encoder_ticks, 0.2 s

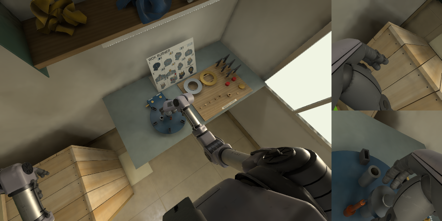R joints 6 4 89 36 -75 -64, 461 -206 104, 3 -1 -100, 50 87 0, 60, tips 15 9 124, 24 84 126, 5 84 125, -11 40 66, -27 37 59. L joints 12 37 99 23 -105 0, 410 524 292, -54 21 -81, -84 -13 52, 96, tips 15 12 123, 26 -105 124, 5 -106 125, -16 -106 122, -40 -102 103. Torso joints 786. Base. Camera 208 -29 943, 31 -19 -93, -53 -85 0
2113,2092,3056,2457,1197,1323,60,15,9,124,24,84,126,5,84,125,-11,40,66,-27,37,59,2184,2474,3169,2314,853,2051,96,15,12,123,26,-105,124,5,-106,125,-16,-106,122,-40,-102,103,786,0,0,2048

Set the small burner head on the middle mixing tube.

2110,2094,3087,2454,1174,1340,61,15,9,124,24,85,126,5,84,125,-11,40,66,-27,38,59,2184,2474,3169,2314,853,2051,96,15,12,123,26,-105,124,5,-106,125,-16,-106,122,-40,-102,103,786,0,0,2048
